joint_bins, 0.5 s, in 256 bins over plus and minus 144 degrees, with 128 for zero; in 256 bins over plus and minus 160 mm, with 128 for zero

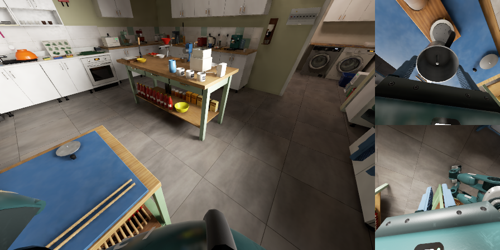R joints 0 134 10 121 -47 76 113, 331 -317 1092, -1 0 -100, -99 -11 1, 25. L joints 65 134 -70 99 -73 90 66, 111 640 1030, -1 0 -100, 99 14 -1, 94. Torso joints 370. Base. Head 11 39. Camera 114 16 1310, 77 15 -62, 19 -98 0

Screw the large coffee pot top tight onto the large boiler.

128 128 128 128 128 128 128 57 127 124 127 118 127 128 122 195 128 128 128 128 128 128
